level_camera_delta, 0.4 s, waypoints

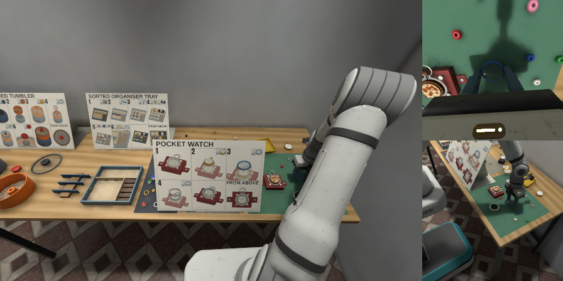R 413 686 479, 0 100 -1, 100 0 0, 46. Base. Camera 716, 0 69 72, 100 0 0

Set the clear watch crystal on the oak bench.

R500517499500500500496 B500500500
